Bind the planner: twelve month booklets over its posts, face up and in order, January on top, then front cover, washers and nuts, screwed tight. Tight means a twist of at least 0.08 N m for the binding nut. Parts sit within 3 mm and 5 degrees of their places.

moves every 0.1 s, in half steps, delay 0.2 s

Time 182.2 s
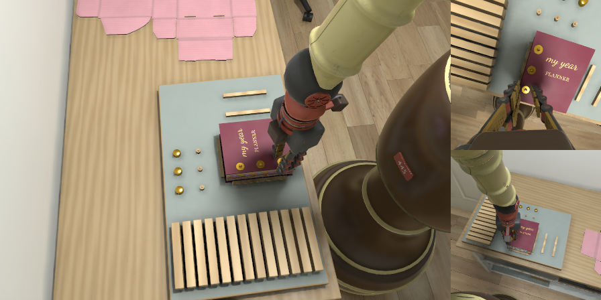C564 R532673326501600499457501590026e573507330

R501472502
R481466497
R448474489
R419486482
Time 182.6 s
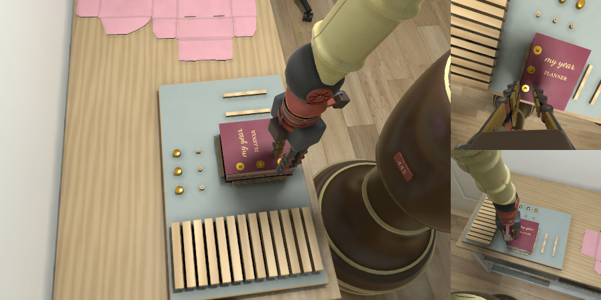C564 R531668326500600499457501590027e575504330

R405494479
R402496478
R405496479
R405494479
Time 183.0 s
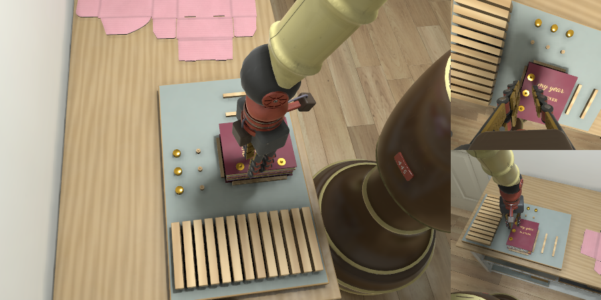C564 R511667321501600499457501590027e567509328

R405496479
R403498480
R403498480
R419516482
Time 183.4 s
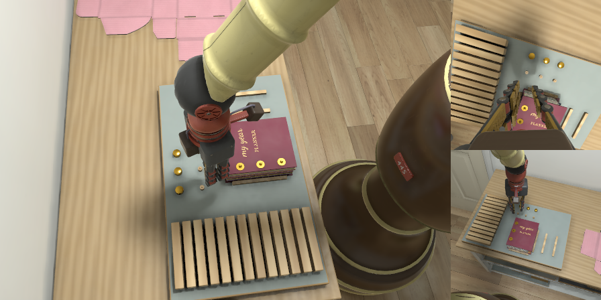C564 R490667317502600499457501590027e557518326

R450548488
R479564496
R496554500
R503530501
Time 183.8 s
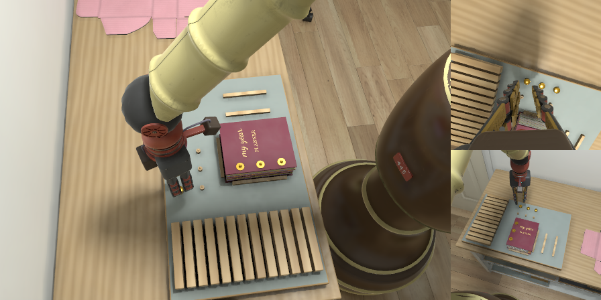C564 R477676314502600500457501590027e548530324

Re478508494
R503498501
R502498499
hold
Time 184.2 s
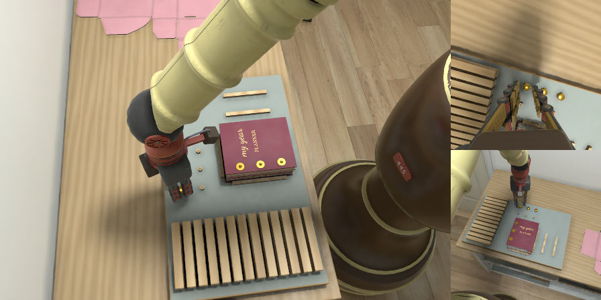C564 R477680314501600499457501590027e546531324

hold
R501508502
R502520504
R502524504
